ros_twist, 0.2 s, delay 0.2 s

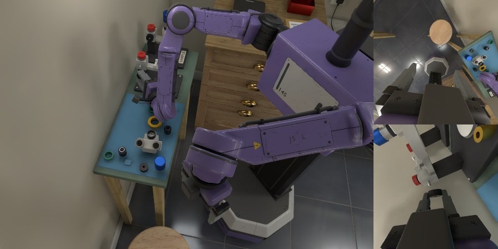R 426 -512 120, -1 -100 -6, 22 6 -97, 33. L 576 113 405, 0 0 -100, 0 -100 0, 94. Camera 749 259 1012, -34 -44 -83, -85 53 6

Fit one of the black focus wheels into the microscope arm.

right_twist: {linear: {x: 0.000, y: -0.018, z: 0.009}, angular: {x: -0.12, y: 0.30, z: 0.18}}
right_gripper: {position: 0.023}
left_twist: {linear: {x: 0.000, y: 0.000, z: 0.000}, angular: {x: 0.00, y: 0.00, z: 0.00}}
left_gripper: {position: 0.094}
